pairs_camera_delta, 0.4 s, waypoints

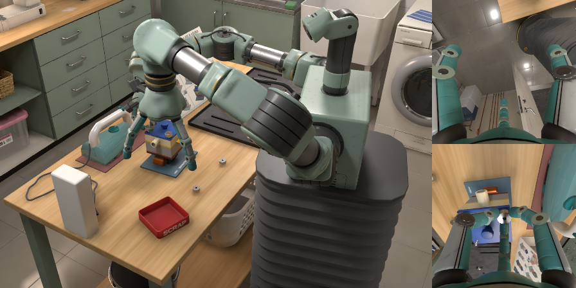R -235 -63 1665, 0 82 57, -47 -50 72, 19, tips 0 -17 146, 17 8 147, -15 9 146. L -106 8 1013, 1 82 57, 28 -55 79, 142, tips 0 82 147, 71 -41 147, -71 -41 147. Base. Camera 1060, 0 -82 -57

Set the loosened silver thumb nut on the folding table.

R: position x=-1 y=-3 z=-1 rotation rx=+0.0 ry=-11.4 rz=-8.0 grip=-15 thumb thumb_x=+0 thumb_y=+11 thumb_z=-5 index index_x=-19 index_y=-9 index_z=-10 middle middle_x=+19 middle_y=-6 middle_z=-10 | L: position x=+0 y=+0 z=+0 | base forward=+0 left=+0 turn_left=+0.0
